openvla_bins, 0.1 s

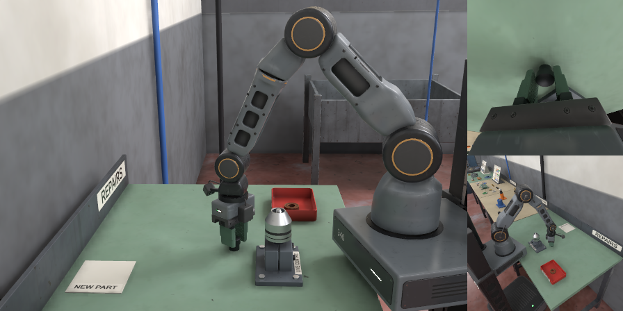R 1 197 1238, 2 95 31, 67 -24 70, 30. Base. Camera 603, -1 -95 -31

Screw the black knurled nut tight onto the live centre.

129 117 123 128 128 128 0 128 128 128
